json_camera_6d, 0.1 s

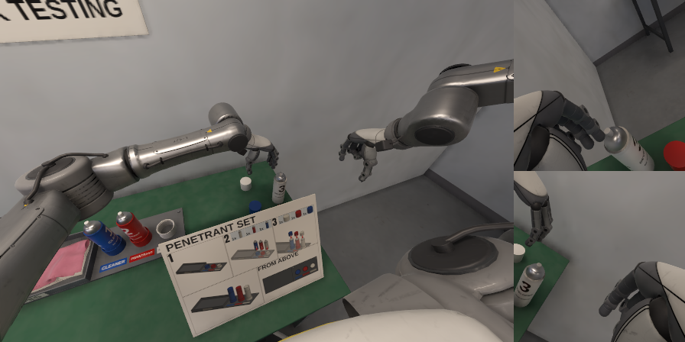R 270 -13 534, 0 71 70, -26 -68 69, 48, tips 11 7 134, 16 95 136, 7 47 80, -11 43 71. L 17 -11 664, -1 73 69, -88 33 -35, 72, tips 11 -7 134, 25 -95 136, 7 -95 136, -11 -96 132. Base. Head -22 44. Camera 685, 0 -72 -70
{"right": {"position": [0.270, -0.013, 0.534], "rotation": [-0.966, 0.182, -0.183, -0.258, -0.676, 0.691], "gripper": 0.048, "thumb": [0.011, 0.007, 0.134], "index": [0.016, 0.095, 0.136], "middle": [0.007, 0.047, 0.080], "ring": [-0.011, 0.043, 0.071]}, "left": {"position": [0.017, -0.011, 0.664], "rotation": [0.480, 0.606, -0.635, -0.877, 0.326, -0.352], "gripper": 0.072, "thumb": [0.011, -0.007, 0.134], "index": [0.025, -0.095, 0.136], "middle": [0.007, -0.095, 0.136], "ring": [-0.011, -0.096, 0.132]}, "base": [0.000, 0.000, 0.000], "head": [-0.383, 0.768]}

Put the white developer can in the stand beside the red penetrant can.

{"right": {"position": [0.270, -0.013, 0.534], "rotation": [-0.966, 0.182, -0.184, -0.258, -0.676, 0.690], "gripper": 0.048, "thumb": [0.012, 0.007, 0.134], "index": [0.016, 0.095, 0.135], "middle": [0.007, 0.047, 0.080], "ring": [-0.011, 0.043, 0.071]}, "left": {"position": [0.060, -0.024, 0.675], "rotation": [0.402, 0.638, -0.657, -0.916, 0.280, -0.288], "gripper": 0.072, "thumb": [0.012, -0.007, 0.134], "index": [0.025, -0.095, 0.136], "middle": [0.007, -0.095, 0.136], "ring": [-0.011, -0.096, 0.132]}, "base": [0.000, 0.000, 0.000], "head": [-0.382, 0.768]}
